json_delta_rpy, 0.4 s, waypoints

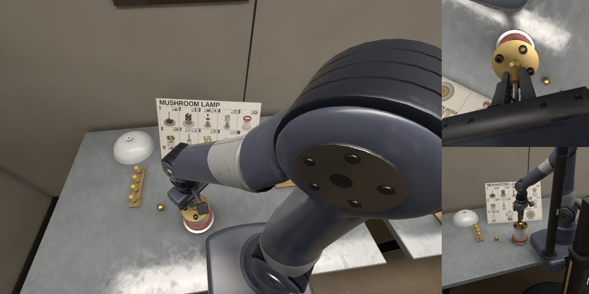R 246 203 176, 0 0 -100, -66 76 0, 15. Base. Head -7 53. Camera 14 145 750, 60 -7 -80, -12 -99 0

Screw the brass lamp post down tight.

{"arm": {"position": {"x": -0.8, "y": -1.3, "z": -0.5}, "rotation": {"roll": -0.1, "pitch": 0.0, "yaw": -50.9}, "grip": 0.00}, "base": {"forward": 0.1, "left": 0.0, "turn_left": 0.0}}
